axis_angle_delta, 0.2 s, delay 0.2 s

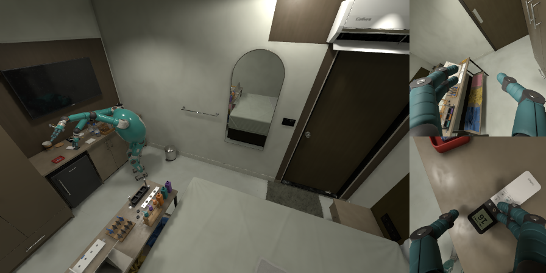R 670 -61 46, 40 11 -91, 29 -96 1, 69, tips 0 -44 145, 12 43 146, -12 43 146. L 672 462 508, 48 81 -33, 50 -56 -66, 70, tips 0 44 145, 12 -42 147, -12 -44 147. Base. Camera 154 2254 1414, -46 -68 -57, -84 54 2

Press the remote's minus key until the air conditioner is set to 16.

right position: -0.3 0.0 4.8; gripper: 7.0; thumb: 0.0 0.0 0.0; index: 0.0 0.1 0.0; middle: 0.0 0.0 0.0
left position: 0.0 0.0 0.0; gripper: 7.0; thumb: 0.0 0.0 0.0; index: 0.0 0.0 0.0; middle: 0.0 0.0 0.0
base: 0.0 0.0 0.0
